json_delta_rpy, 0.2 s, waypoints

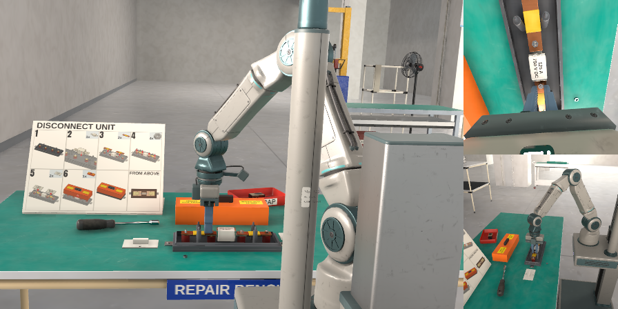R 439 259 898, -1 0 -100, -100 6 1, 13. Base. Camera -860 358 1339, 98 -12 -18, -11 -99 4

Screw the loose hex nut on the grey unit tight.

{"arm": {"position": {"x": -3.7, "y": -2.4, "z": 0.3}, "rotation": {"roll": 0.3, "pitch": 0.0, "yaw": 27.4}}, "base": {"forward": 0.1, "left": 0.0, "turn_left": 0.0}}
